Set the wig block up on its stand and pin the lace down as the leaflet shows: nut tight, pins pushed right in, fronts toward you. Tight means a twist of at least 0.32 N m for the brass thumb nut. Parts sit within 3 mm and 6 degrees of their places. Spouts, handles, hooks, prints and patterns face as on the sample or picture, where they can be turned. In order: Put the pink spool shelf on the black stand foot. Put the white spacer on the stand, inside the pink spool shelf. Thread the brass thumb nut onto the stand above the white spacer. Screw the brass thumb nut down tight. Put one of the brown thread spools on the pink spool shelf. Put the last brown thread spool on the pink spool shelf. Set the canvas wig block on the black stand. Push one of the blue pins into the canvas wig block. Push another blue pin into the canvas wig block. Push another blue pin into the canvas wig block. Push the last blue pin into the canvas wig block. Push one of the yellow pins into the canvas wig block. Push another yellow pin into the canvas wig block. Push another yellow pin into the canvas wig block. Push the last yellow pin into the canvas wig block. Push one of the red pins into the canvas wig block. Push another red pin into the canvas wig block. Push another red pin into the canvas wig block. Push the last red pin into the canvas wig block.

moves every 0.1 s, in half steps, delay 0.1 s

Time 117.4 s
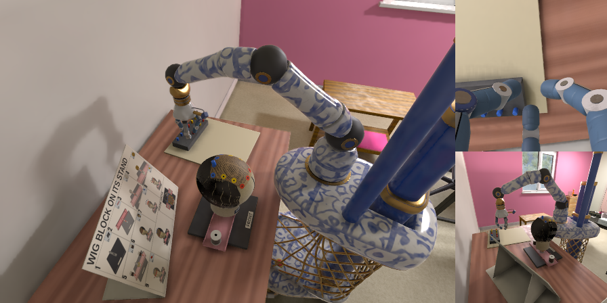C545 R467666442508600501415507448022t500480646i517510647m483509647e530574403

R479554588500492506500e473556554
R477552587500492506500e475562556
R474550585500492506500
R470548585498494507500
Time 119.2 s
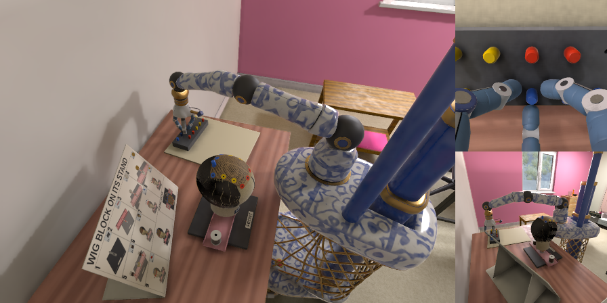C545 R456693477500600499420499440022t500480646i517510647m483509647e521610433

hold
R500498500
hold
Rt500503500i497498500m503498500
Rt500505500i495497500m505497500
Rm505497500
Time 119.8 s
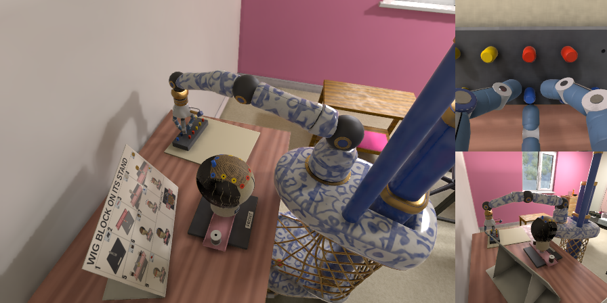C545 R455692477500600499420499440022t500481646i516510647m484509647e521610433

Rt500505500i495497500m505497500
Rt500505500i495497499m505497499
Rt500505500i495497499m505497499
Rt500501500i499499499m502499499
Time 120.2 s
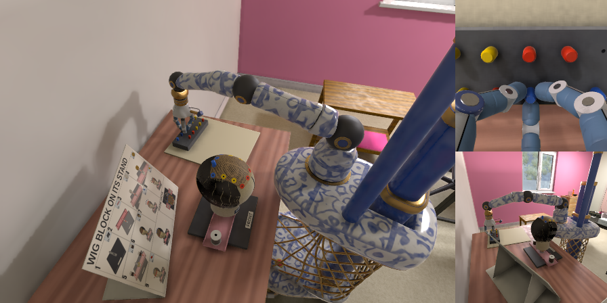C545 R455692477500600499420499440009t500487647i511507647m489506647e521610433

Rt500508495i489493493m512494493
R500498500t500516491i480488486m521488486
R500490500t500521487i474485480m526485479
R500478500m525485480
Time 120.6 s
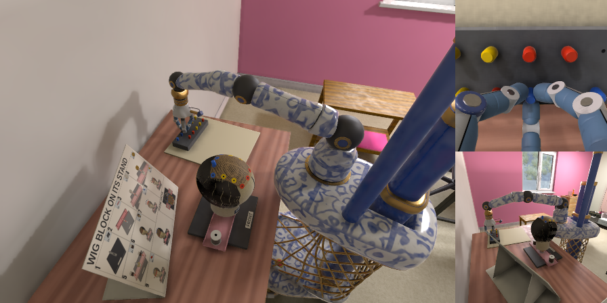C545 R455692477500600499420499440006t500489646i509506646m491505646e521610433

R502462499500498500500i475486481
R503450495t500519488
R507438483497496499500
R515432468497492497500
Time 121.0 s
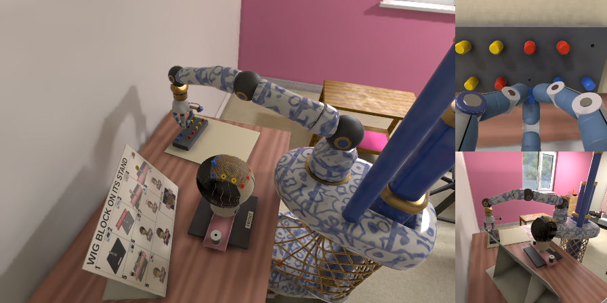C545 R456685476500600499421499439005t500489646i509505646m491505646e522606432

R526428448494490495500
R533426429494490495500e518412444
R536430420494490495500
R535436416494490495500
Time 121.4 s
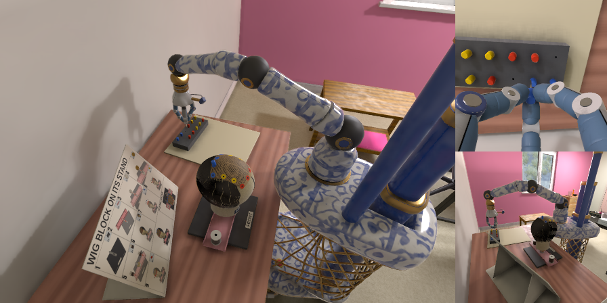C545 R461669466502600496425499434005t500489646i509506646m491505646e525589423

R533438417494488494500
R532436415494488494500
R532438413494490495500
R532442413494490495500
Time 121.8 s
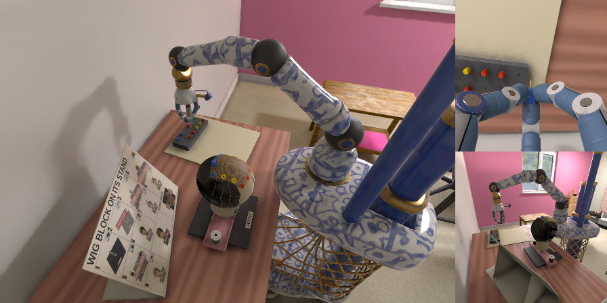C545 R468655447505600493431498428005t500489646i509506646m491505646e533572412

R533442410494488494500
R533444410492488494500
R533446410492490496500
R534448408492490496500e543464464
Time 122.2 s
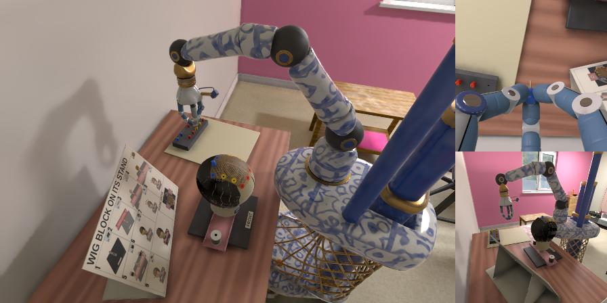C545 R476641425509599489438497422005t500489646i509506646m491505646e545559402

R534450408492490496500
R534452408494490495500
R534452408494490495500
R536452405492488496500
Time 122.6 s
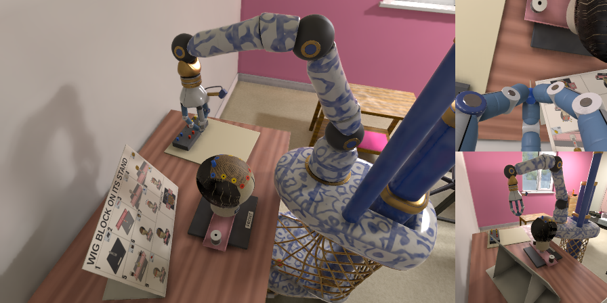C545 R483632408511598486443495418005t500489646i509506646m491505646e553554396

R536454407492488496500
R536458412492490496500
R532464421492492496500
R527472437493494498500
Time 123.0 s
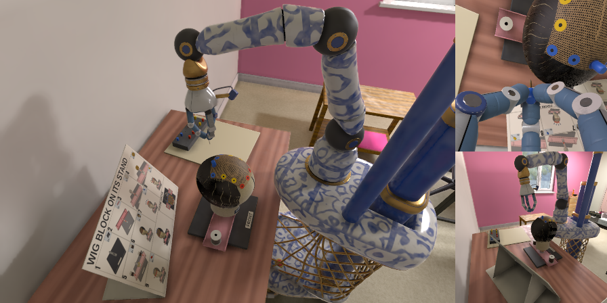C545 R491622388515597483450492414005t500489646i509506646m491505646e562549393

R517488459496496499500
R510500478
hold
R500502500499500498500
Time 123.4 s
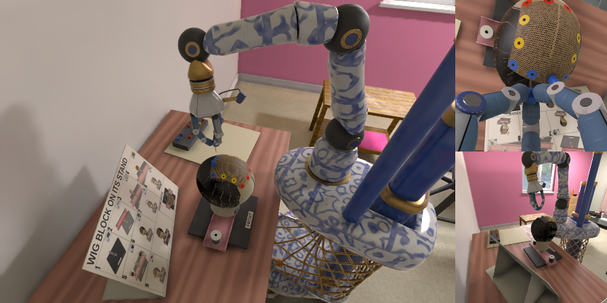C545 R496619378516597480453490412005t500489646i509506646m491505646e566547392

hold
R500500500
R502500499
R502508499498500501500
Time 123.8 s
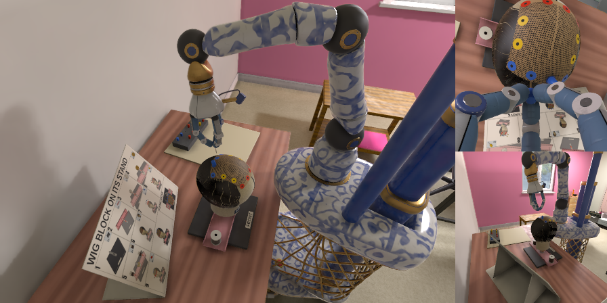C545 R496619377517597480453490412005t500489646i509506646m491505646e566548392

R501516497
R501516497499500503500
R501514497
R502508499
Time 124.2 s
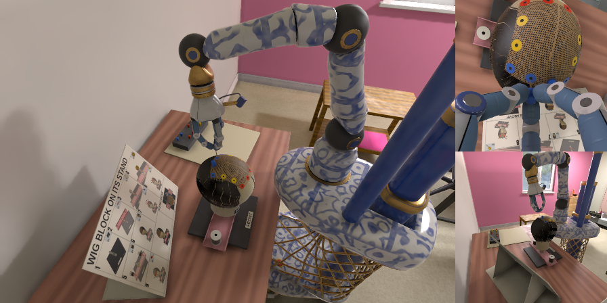C545 R496622377516596479453489412005t500489646i509506646m491505646e566548392

hold
hold
hold
R501502497t500524483i469482473m531482473
R504504492503500501500t500526482i468481471m532481471
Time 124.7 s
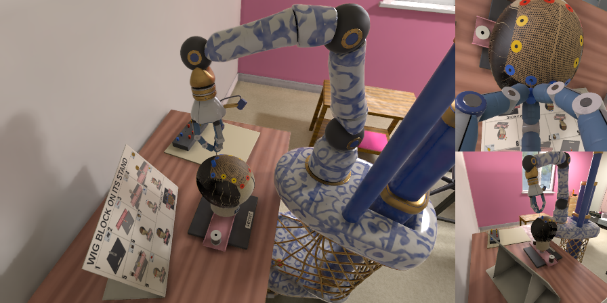C545 R496623377516596479453489413005t500489646i509506646m491505646e566547392

R507504487505500503500
R510506484508500504500m532480470
R510508486
R509512489505500503500
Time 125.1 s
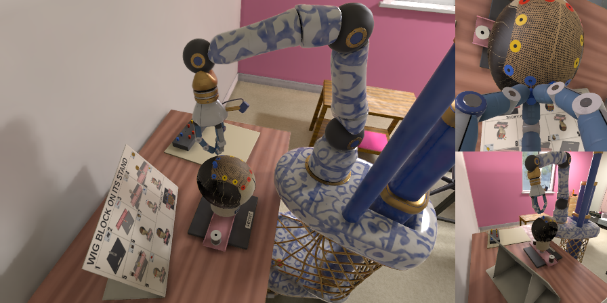C545 R497623375514597482453491412004t500490645i508506646m491505646e568547391

R504516492
R504518492
R503522495
R503522497
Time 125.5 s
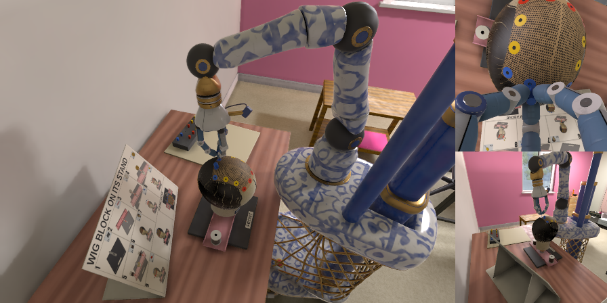C545 R498626373513598485453492412004t500490645i508506646m491505646e570546391

R505522496
R505522494
R503520495
R503518497
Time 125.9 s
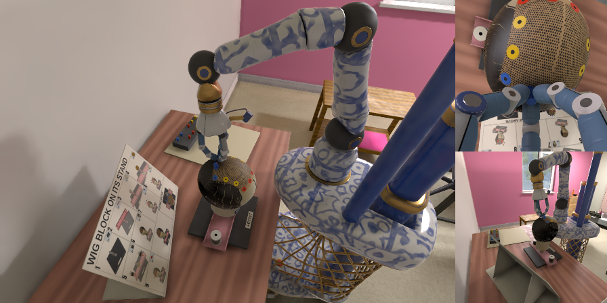C545 R499628373513598484453492412004t500490645i508506645m491505646e569546391

R500508500499500498500
R497498503497500497500
R491498513494500495500
R488500523490500495500
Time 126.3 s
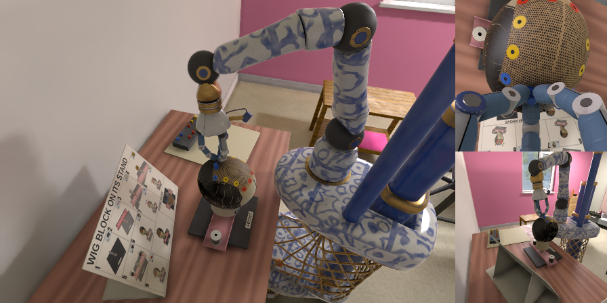C545 R499628373514598483453491412004t500490645i508506645m491505646e568547391

R490498516
hold
hold
hold
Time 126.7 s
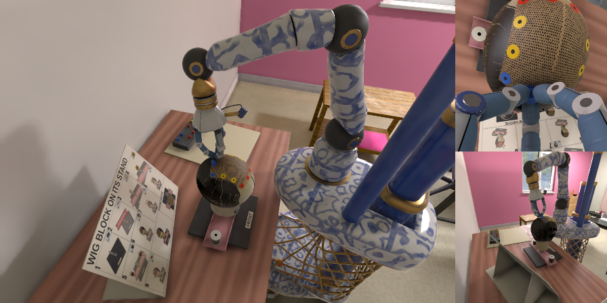C545 R497628375516596479453489412004t500490645i508506645m491505646e566548392

R501498504494502502500
R503500503491504505500
R501498504493502504500
hold
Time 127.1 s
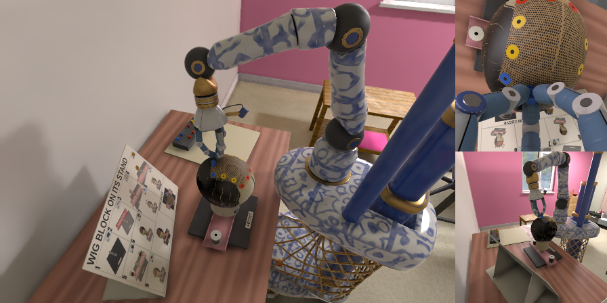C545 R497628376514596476452485414004t500490645i508506645m491505646e567547392

hold
hold
R500498500500502500500t500520488i474485480m526485479
R500500500t500507497i490494495m510494495
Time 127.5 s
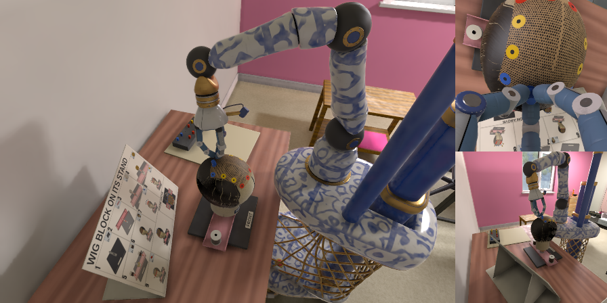C545 R497628376514596475452484414004t500490645i508506645m491505646e567547393

Rt500499500i501500500m499500500
Rt500499500i501500500m499500500
Rt500498499i501501499m499501499
Rt500498499i501501499m499501499
Rt500495500i505503500m495503500
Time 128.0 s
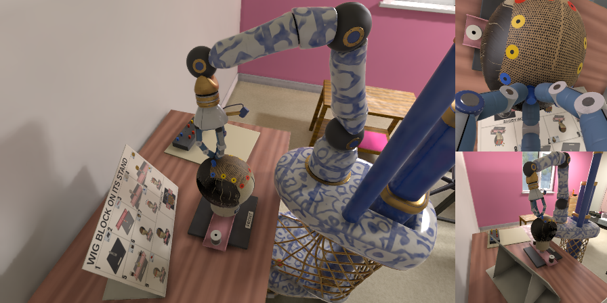C545 R497628376513596474451484414010t500487645i511507646m489506646e567547393

R500498500t500494501i506503500m494504500
R499488503t500496501m495503500
R496480508t500498501i503501501
R491480519
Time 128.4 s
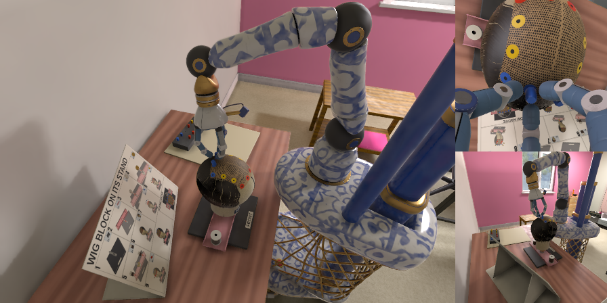C545 R497627376513596474451484414021t500482646i515510646m484509646e568547393

R484482536503498501500
R477490561e482508501
R468498581505500503500
R463512589508500504500
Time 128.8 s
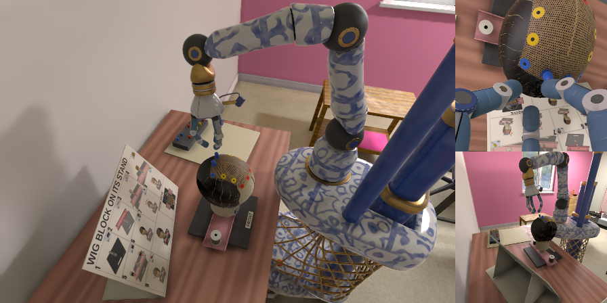C545 R494624384513596476452484414023t500481646i517510647m483510646e565548394

R460526594508500504500
R459540592508500504500
R460550588508500504500
R461560585508502504500
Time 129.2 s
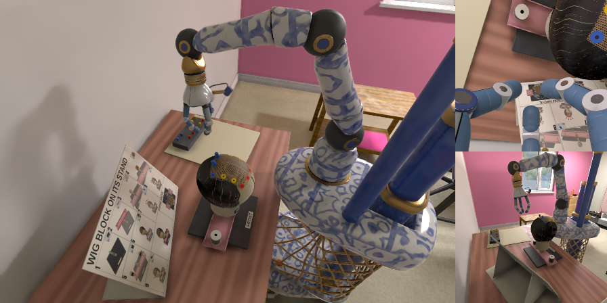C545 R485629404511597480453487413023t500481646i517510647m483510646e556552397

R462566581508502504500
R461570577508500504500
R462570573508500506500
R462574573508500506500
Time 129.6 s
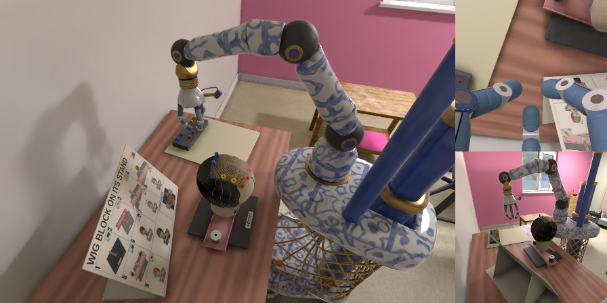C545 R475645424508599485452491413023t500481646i517510647m483510646e541563404

R463574570508500506500e451550524
R464574572508500506500e451554525
R462572573508500506500
R462572573508500504500
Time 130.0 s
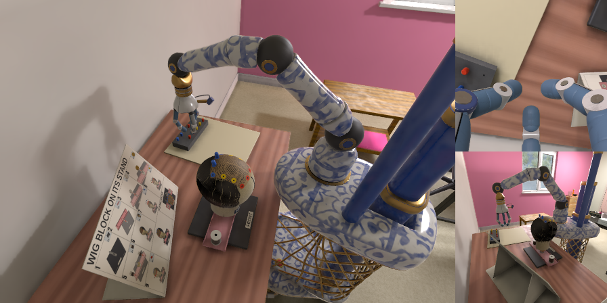C545 R468659438506599490453493412023t500481646i517510647m483510646e533571409

R462574574508500504500
R462572574508502506500
R462568574508502506500
R462562568506500506500
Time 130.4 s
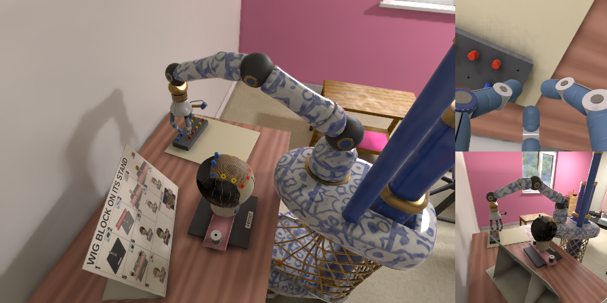C545 R460675455503600495453497412023t500481646i517510647m483510646e524587419

R466556561506500505500
R478546543506500505500
R486538523
R494530508
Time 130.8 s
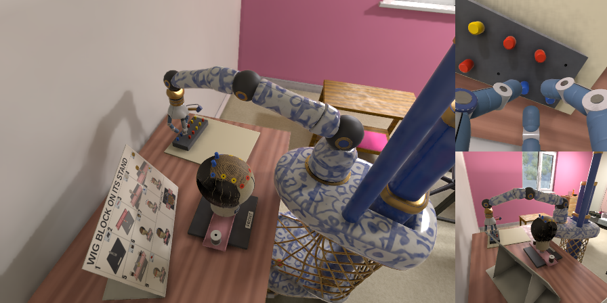C545 R453688468501600499453499412023t500481646i517510647m483510646e520607429

R497524503
R498514501
hold
hold
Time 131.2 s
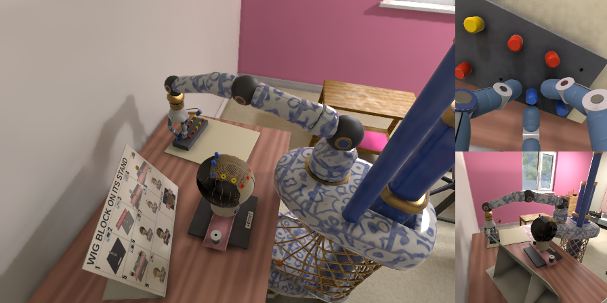C545 R452693469500600499453499412023t500481646i517510647m483510646e520609429

R499498498
hold
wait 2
Rt500505500i495497500m503498501
hold
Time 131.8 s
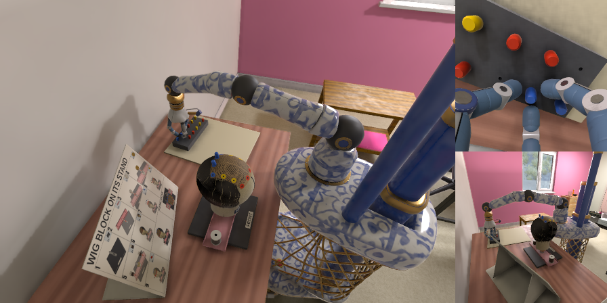C545 R452693469500600499453499412023t500481646i517510647m483510646e520609429

Rt500505500i495497500m504498500
Rt500505500i495497500m505497500
Rt500505500i495497500m505497500
Rt500505500i495497500m505497500
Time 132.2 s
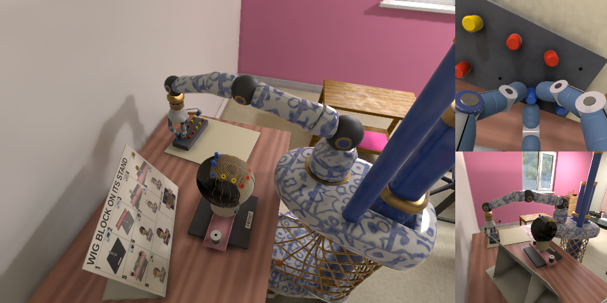C545 R452693469500600499453499412010t500488647i511507647m487507647e520609429

Rt500501500i498498499m501499499
Rt500508495i488493492m511494493
R499490498t500516490i479487484m520488485
R501478497t500521486i473484478m526485480
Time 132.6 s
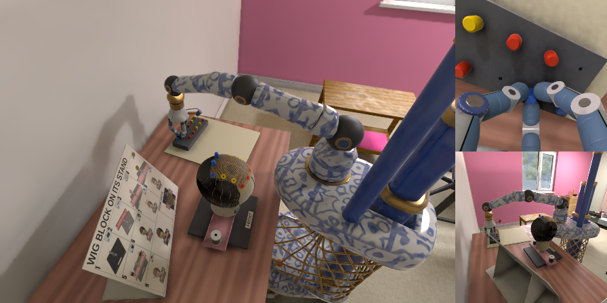C545 R452692469500600499453499412006t500489647i509506647m489506646e520608429

R504464499i474485480
R505452496497500499500t500520488m525486482
R516440485494502500500t500514492i481488487m519489488
R529434472491502499500t500513493i482489488m518490489
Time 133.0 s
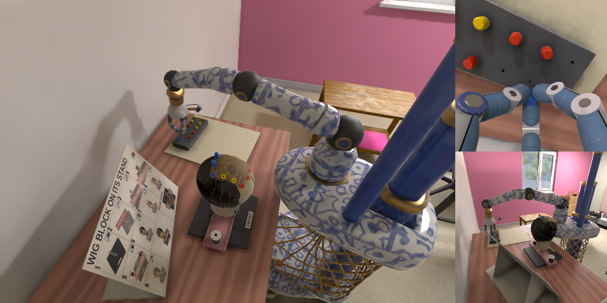C545 R453684468500600498453498412005t500490646i508506646m490506646e522600428

R539428457489502497500t500514492i481488486m519489487e522420470
R544426445486502496500t500517491i478487484m522487485e527420466
R547428435484502496500t500519489i476485482m524486483e534420467
R545434428484502496500t500520488i475485480m525486481
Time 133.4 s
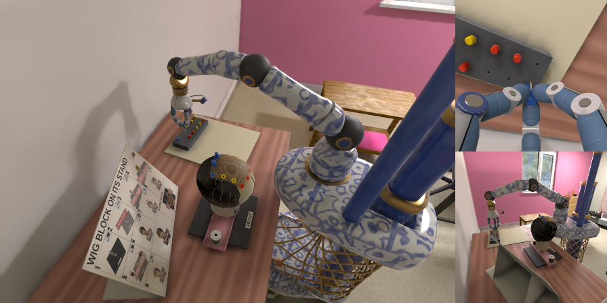C545 R462668457501599489451491413005t500490646i509505646m490506646e528582421

R543440422484502496500
R544446417484502495500
R543446416484502495500
R542448414484502495500
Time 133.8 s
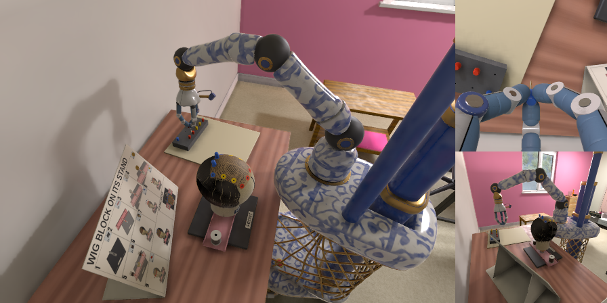C545 R471655440503598478449483416005t500490646i509505646m490506646e538567413

R544450413484502495500
R544450417484502496500
R546446417484502496500
R546446417484502495500
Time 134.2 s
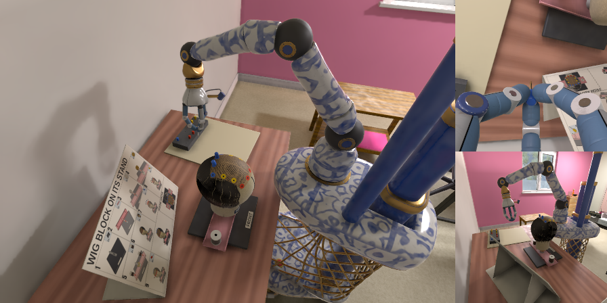C545 R479645424504595469448475418005t500490646i509505646m490506646e546559409

R546446417484502495500
R544446419484502495500
R547446421484502495500
R544448426486502496500
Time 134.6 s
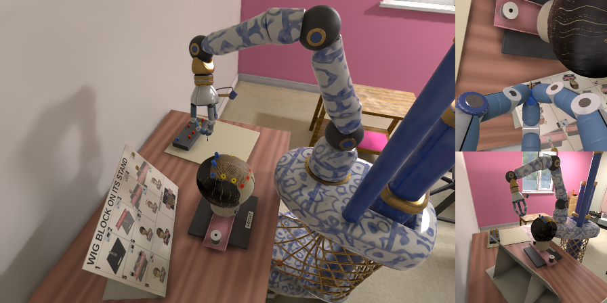C545 R490633406506591459446468422005t500490646i509505646m490506646e558551404

R539454436488500495500
R530464449489500497500
R519482465493500498500
R511496480t500517489i477486483m521487485
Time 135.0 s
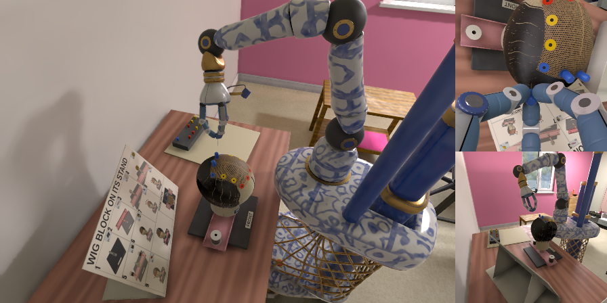C545 R498623391507587451444463426005t500490646i509505646m490506646e569546402

R503500491497500499500t500514492i482489487m517490489
hold
hold
R501504497
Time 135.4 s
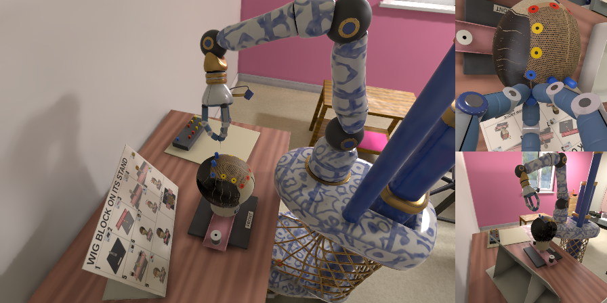C545 R499623389508586449444462427005t500490646i509505646m490506646e570546401

R503508495
R503512491498500501500
R503512491
R502512493
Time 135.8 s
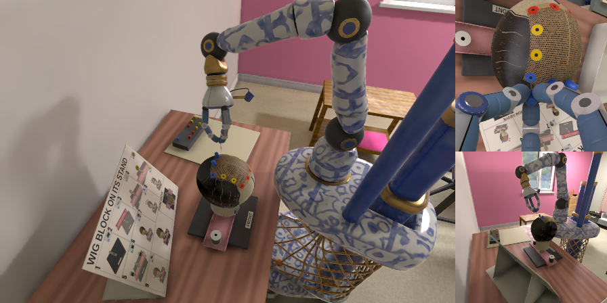C545 R500625387508586449444461427005t500490646i509505646m490506646e570546401

R501508496501502502500
R501504497
R502500499500500500500
R500500500
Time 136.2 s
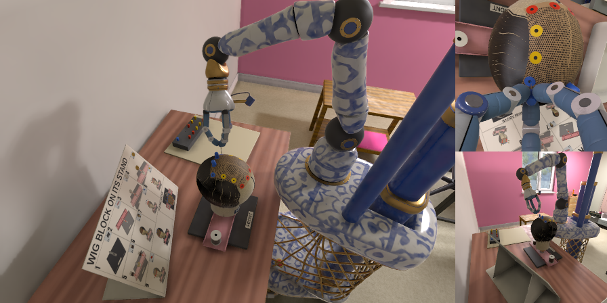C545 R500626386507586449444461427005t500490646i509505646m490506646e571546401

hold
R500500500t500517490i479487484m520488486
R499502498t500519488i476485481m523486483
R500504494503500501500i475485481
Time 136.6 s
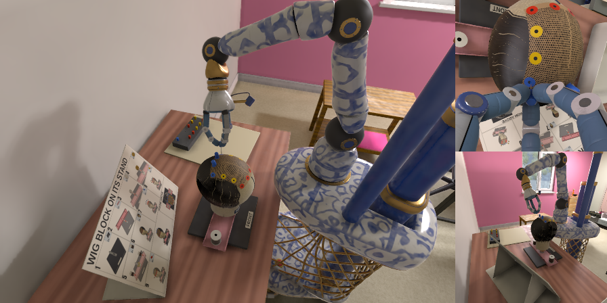C545 R500627386507585449444461427005t500490646i509505646m490506646e571546401

R501504489504500501500t500520488
R502504485506500500500t500521487i474484479m525485481
R501506483t500523485i471482476m528483478
R502508485504500499500t500526483i468481472m531482474
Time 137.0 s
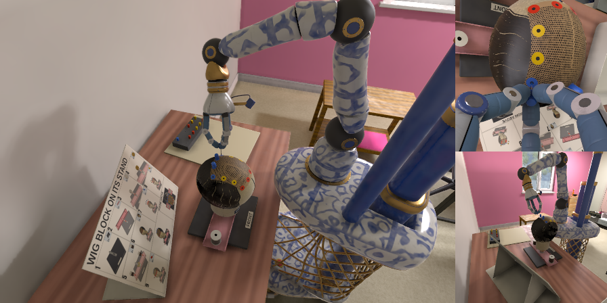C545 R500627384506587451444463426005t500490646i508505646m490506646e572545400

R503512489t500527481i467480470m532481472
R501516489
R500520487
R502520487
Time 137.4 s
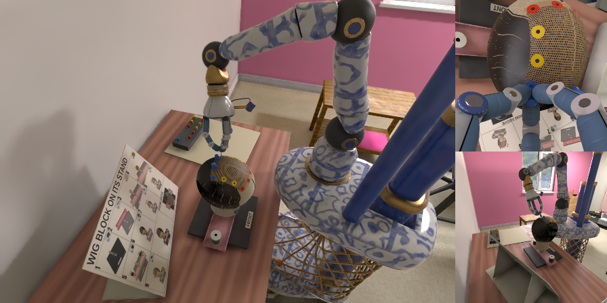C545 R500629382507588452443464426004t500491645i508505646m490506646e571545399

R503520489
R503520489
R503520489
R501516489
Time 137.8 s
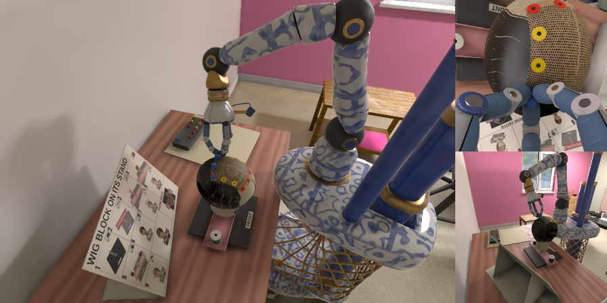C545 R501632381507588452443464426004t500491645i508506646m490506646e571546399

R501508496
R499498503
R499498511496500499500t500525483i467480470m533481471
R499500517492500500500
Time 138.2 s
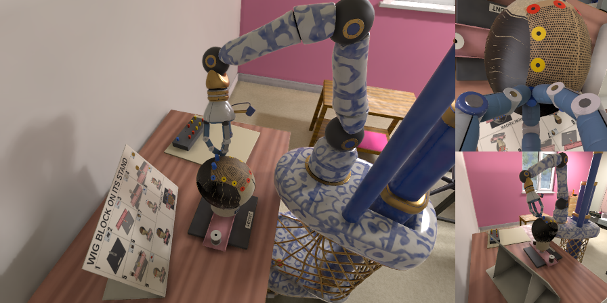C545 R501631382507587451443463426004t500491645i508506646m490506646e571546400

R498500515t500521487i472483477m528484478e493502498
R500498506498500501500
Rt500524484i470482474m530483475
Rt500526482i467481470m533481471
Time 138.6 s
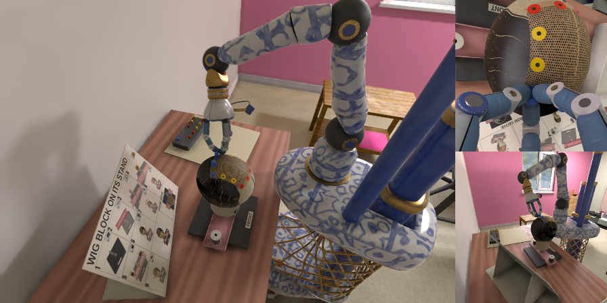C545 R500632383507586449444461427004t500491645i508505646m490506646e570546399

Rt500521487i474484479m526485480
Rt500507496i490494494m510494494
Rt500499500i501500500m499500500
Rt500499500i501501500m499501500
Rt500499500i501501500m499501500
Rt500498499i501501499m499501499
Rt500494499i506503499m496503499
